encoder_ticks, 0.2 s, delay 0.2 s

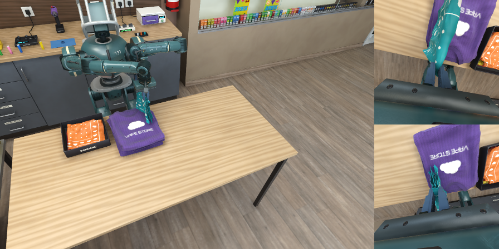R joints 112 -17 -99 40 -60 100 58, 479 115 271, -10 0 -99, -1 -100 0, 10. L joints 116 41 -85 126 112 -95 87, 325 118 268, 11 0 -99, 0 -100 0, 9. Torso joints 353. Base. Camera 1472 -147 1102, -61 34 -72, 43 90 6
3324,1860,919,2506,1368,3183,2703,10,3363,2511,1079,3484,3323,967,3037,9,353,0,0,2048

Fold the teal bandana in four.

3324,1859,919,2504,1368,3184,2702,2,3363,2511,1079,3484,3323,967,3037,5,353,-3,-56,2048
